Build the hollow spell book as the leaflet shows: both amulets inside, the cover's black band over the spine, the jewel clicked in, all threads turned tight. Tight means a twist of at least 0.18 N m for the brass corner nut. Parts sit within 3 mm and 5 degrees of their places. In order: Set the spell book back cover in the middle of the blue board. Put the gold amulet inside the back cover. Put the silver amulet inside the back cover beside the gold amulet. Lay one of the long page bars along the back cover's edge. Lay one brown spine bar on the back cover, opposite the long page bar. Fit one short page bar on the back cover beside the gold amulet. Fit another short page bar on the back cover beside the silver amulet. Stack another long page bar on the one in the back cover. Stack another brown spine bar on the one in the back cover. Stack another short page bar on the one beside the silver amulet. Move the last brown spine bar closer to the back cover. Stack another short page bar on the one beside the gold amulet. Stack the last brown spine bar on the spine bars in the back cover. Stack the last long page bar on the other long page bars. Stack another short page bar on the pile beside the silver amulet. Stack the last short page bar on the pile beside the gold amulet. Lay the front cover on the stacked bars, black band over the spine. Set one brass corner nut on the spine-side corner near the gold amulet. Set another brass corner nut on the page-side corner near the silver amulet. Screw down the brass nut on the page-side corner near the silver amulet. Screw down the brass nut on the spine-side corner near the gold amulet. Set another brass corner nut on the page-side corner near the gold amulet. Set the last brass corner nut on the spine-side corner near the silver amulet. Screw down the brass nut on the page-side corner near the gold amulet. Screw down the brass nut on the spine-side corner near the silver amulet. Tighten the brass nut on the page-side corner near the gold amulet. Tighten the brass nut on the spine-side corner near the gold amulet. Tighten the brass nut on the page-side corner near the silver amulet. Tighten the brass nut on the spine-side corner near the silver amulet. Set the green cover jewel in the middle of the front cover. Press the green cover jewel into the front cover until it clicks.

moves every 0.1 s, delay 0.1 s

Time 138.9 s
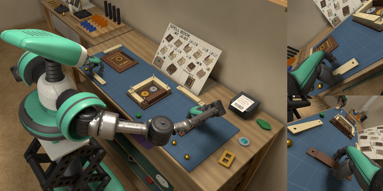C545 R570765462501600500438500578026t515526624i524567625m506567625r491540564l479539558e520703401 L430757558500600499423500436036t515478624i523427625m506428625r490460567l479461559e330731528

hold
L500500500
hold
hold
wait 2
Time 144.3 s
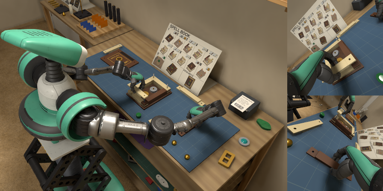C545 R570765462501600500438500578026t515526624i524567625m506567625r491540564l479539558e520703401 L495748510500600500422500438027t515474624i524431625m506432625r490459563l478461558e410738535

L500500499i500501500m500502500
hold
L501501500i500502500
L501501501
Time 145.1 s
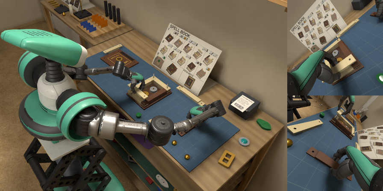C545 R570765462501600500438500578026t515526624i524567625m506567625r491540564l479539558e520703401 L495749510500600500422500438026t515474624i524432626m506433625r490459563l478461558e410737536

L499502499
L500502500
L500502500
hold
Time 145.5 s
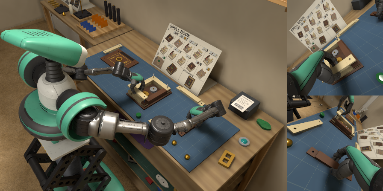C545 R570765462501600500438500578026t515526624i524567625m506567625r491540564l479539558e520703401 L495750510500600500422500438026t515473624i524432626m506433625r490459563l478461558e409738536

hold
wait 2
L500506499
L500512499
L500514499500500501500i500500499
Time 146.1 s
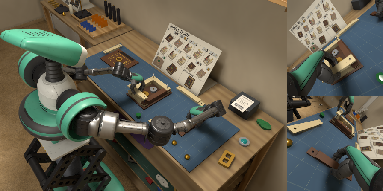C545 R570765462501600500438500578026t515526624i524567625m506567625r491540564l479539558e520703401 L495750510500600500422500438026t515473624i524432626m506433625r490459563l478461558e409738535

L499512499501500502500t500499500
L500508500502500502500
L500505500503500502500i500501500r500500501
L500502499
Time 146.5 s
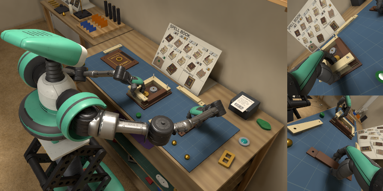C545 R570765462501600500438500578026t515526624i524567625m506567625r491540564l479539558e520703401 L495756510498600501422499438026t515473624i524432625m506433625r490459563l478461558e408739535

L501501498500500499500
L501502499498500498500
L500502500498500498500
L499502500498500498500
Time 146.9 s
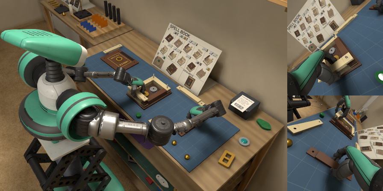C545 R570765462501600500438500578026t515526624i524567625m506567625r491540564l479539558e520703401 L495757509498600502422500438025t515473624i524433625m506433625r490459564l478461558e408740534

L499503500498500499500
L499504501t500501500i500499500m500499500l501500501
L499503501t500504500i500496500m500496500r500500501
Lt500506500i500495500m500495500r500500502l500500502
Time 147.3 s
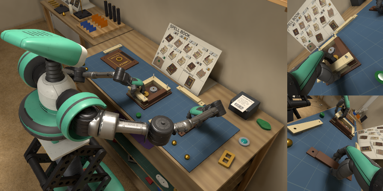C545 R570765462501600500438500578026t515526624i524567625m506567625r491540564l479539558e520703401 L495758510499600499421499438025t515473624i524433625m506433625r490459564l479461558e406741534

L500500500m500496500
L500500500
Lm500499500
hold
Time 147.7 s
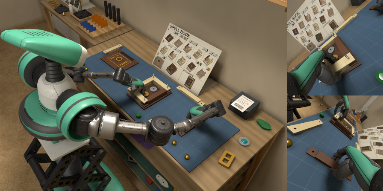C545 R570765462501600500438500578026t515526624i524567625m506567625r491540564l479539558e520703401 L495759510499600500421499438035t515478624i524428625m506428625r490459566l478461560e406741535

hold
hold
Lt500503500i500497500m500497500
L501500501
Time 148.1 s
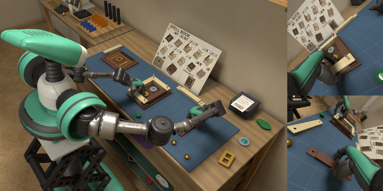C545 R570765462501600500438500578026t515526624i524567625m506567625r491540564l479539558e520703401 L495759510499600500421499438036t515479624i524428625m506428625r490459566l478461560e406741535

hold
hold
hold
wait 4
L499498500
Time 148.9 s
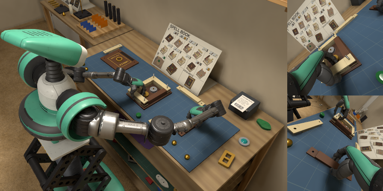C545 R570765462501600500438500578026t515526624i524567625m506567625r491540564l479539558e520703401 L495759510499600500421499438042t515481624i524425625m506425625r490459566l478461560e406741535

L499497500t500497500i500502500m500503500
L499496500t500492500i500507500m500508500
L500497500t500488500i500511500m500512500
L500498500t500496501i500505501m500504500
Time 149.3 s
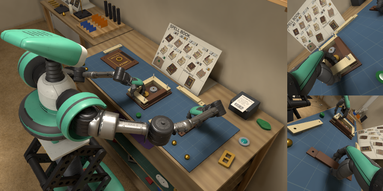C545 R570765462501600500438500578026t515526624i524567625m506567625r491540564l479539558e520703401 L495758510500600500422499438032t515476624i524429625m506430625r490459566l478461560e406741535

Lt500499500i499499500m500500499r500500499l501500499
Lr500500497l501500498
Lt500495499i500503499m500504499l500500497
Lr500500497
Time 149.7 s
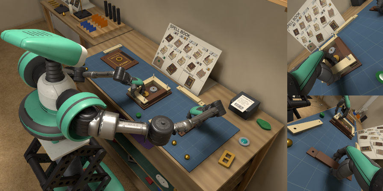C545 R570765462501600500438500578026t515526624i524567625m506567625r491540564l479539558e520703401 L495758510499600500421499438028t515474624i523431625m506431625r490459564l479461558e406740535

Li500503500l500500498
hold
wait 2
L499499499
hold
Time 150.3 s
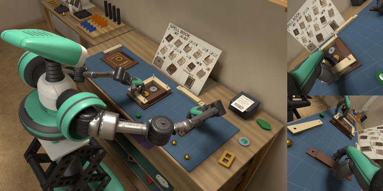C545 R570765462501600500438500578026t515526624i524567625m506567625r491540564l479539558e520703401 L495758510499600500421499438025t515473624i524433625m507433625r490459562l479461556e406740535

L499500499
L499501499
L499502500
L499503500
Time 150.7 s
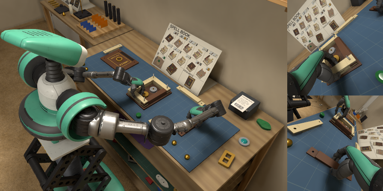C545 R570765462501600500438500578026t515526624i524567625m506567625r491540564l479539558e520703401 L495758510500600500421499438025t515473624i524433625m507433625r490459562l479461556e406741535

L500503500
hold
Lt500498500m500502500
L500500501t500499500i500501500m500501500
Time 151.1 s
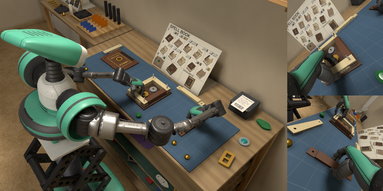C545 R570765462501600500438500578026t515526624i524567625m506567625r491540564l479539558e520703401 L495759510499600499421499438024t515473624i524433625m507434625r490459562l479461556e406741535

Lt500501500i500499500m500499500
Lt500501500i500498500m500498500
L500500500501500499500t500502500i500497500m500497500
Lt500503500i500497500m500497500
